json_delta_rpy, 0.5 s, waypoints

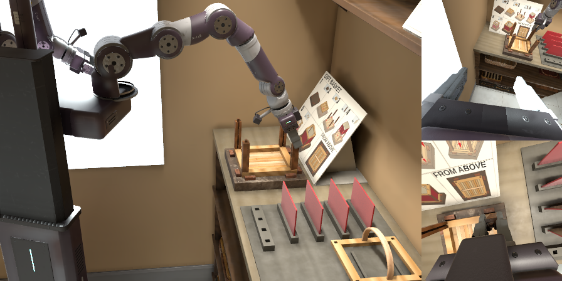R 308 -712 996, 14 -40 -90, -94 -34 0, 21. L 335 -29 1169, 37 -75 -54, -90 -44 -1, 94. Base. Camera -1215 -792 1762, 87 21 -45, 24 -97 0

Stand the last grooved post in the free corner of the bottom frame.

{"right": {"position": {"x": -0.4, "y": 0.0, "z": -3.7}, "rotation": {"roll": -0.2, "pitch": -0.1, "yaw": 0.0}, "grip": 0.00}, "left": {"position": {"x": -0.3, "y": 0.4, "z": 0.1}, "rotation": {"roll": -0.1, "pitch": 0.0, "yaw": 0.0}}}
